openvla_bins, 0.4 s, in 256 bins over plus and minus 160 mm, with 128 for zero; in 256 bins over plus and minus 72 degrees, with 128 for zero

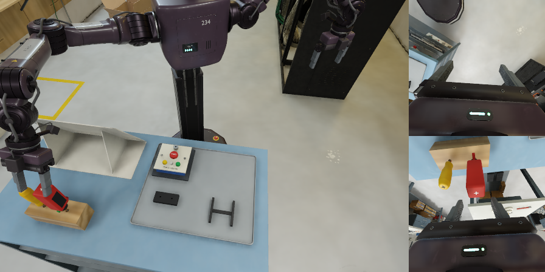R -462 144 624, -8 93 36, 98 13 -12, 66. L 485 -296 919, 0 63 78, 95 -24 19, 110. Base. Camera 822, -1 -63 -78

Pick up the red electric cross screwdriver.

128 144 149 128 128 128 152 128 128 128 128 128 128 255 128 128 128
